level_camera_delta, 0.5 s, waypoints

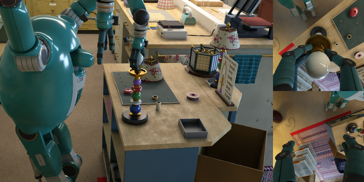R -89 402 1167, 0 100 0, 12 0 99, 126, tips 0 -75 146, 12 74 147, -12 74 147. L 42 600 1579, 0 100 0, 47 0 88, 32, tips 0 25 145, 12 -24 147, -12 -24 147. Base. Camera 1651, 2 42 91, 100 -6 0

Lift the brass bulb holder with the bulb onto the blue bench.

R500500500 L501500499500634500502t500500499i500499500m500499500 B500500500
